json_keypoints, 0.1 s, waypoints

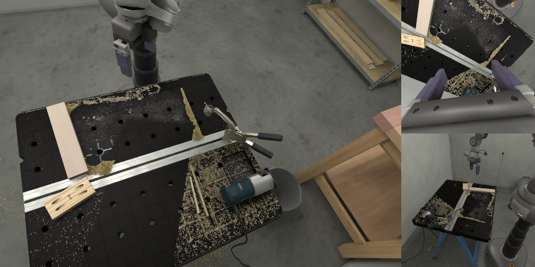R 282 -423 385, 0 0 -100, 0 100 0, 94. Camera 554 -780 823, -8 48 -87, 89 43 16
{"arm": {"points": [281.6, -423.2, 504.9, 281.6, -480.1, 384.9, 281.5, -366.1, 384.9]}}

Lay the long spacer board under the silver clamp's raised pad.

{"arm": {"points": [281.0, -422.8, 482.6, 281.0, -479.8, 362.5, 280.9, -365.8, 362.6]}}
